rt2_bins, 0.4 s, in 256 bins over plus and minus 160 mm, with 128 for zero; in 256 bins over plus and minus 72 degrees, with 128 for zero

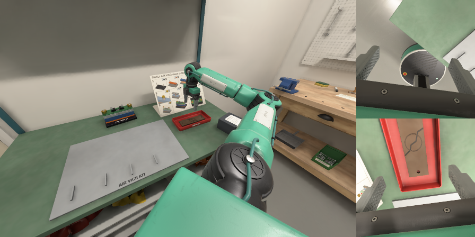R 383 -675 142, 0 0 -100, -86 51 0, 100. L 671 208 325, 0 0 -100, 0 -100 0, 110. Base. Head -58 36. Camera 100 -77 509, 43 -69 -59, -85 -53 0

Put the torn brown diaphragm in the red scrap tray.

0 137 147 159 128 129 128 0 128 128 128 128 128 128 0 128 128 128 128 128
